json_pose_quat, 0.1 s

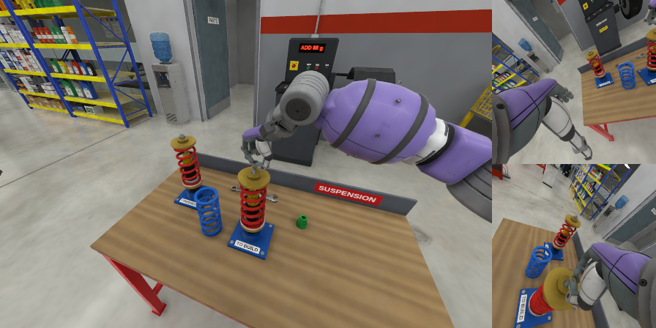R 561 -24 324, 0 0 -100, 80 60 0, 6, tips 17 31 107, 18 61 109, 7 45 62, -10 43 56. L 348 425 425, 0 0 -100, -100 0 0, 96, tips 15 12 123, 21 -106 124, 4 -106 125, -13 -107 122. Base. Head 0 36. Camera 176 0 604, 81 0 -58, 0 -100 0
{"right": {"position": [0.561, -0.024, 0.324], "rotation": [0.001, -0.445, -0.896, 0.000], "gripper": 0.006, "thumb": [0.017, 0.031, 0.107], "index": [0.018, 0.061, 0.109], "middle": [0.007, 0.045, 0.062], "ring": [-0.010, 0.043, 0.056]}, "left": {"position": [0.348, 0.425, 0.425], "rotation": [0.000, -0.707, 0.707, 0.000], "gripper": 0.096, "thumb": [0.015, 0.012, 0.123], "index": [0.021, -0.106, 0.124], "middle": [0.004, -0.106, 0.125], "ring": [-0.013, -0.107, 0.122]}, "base": [0.000, 0.000, 0.000], "head": [0.001, 0.621]}

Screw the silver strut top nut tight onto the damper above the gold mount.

{"right": {"position": [0.560, -0.023, 0.324], "gripper": 0.000, "thumb": [0.017, 0.036, 0.104], "index": [0.020, 0.052, 0.104], "ring": [-0.010, 0.044, 0.056]}, "head": [0.002, 0.621]}
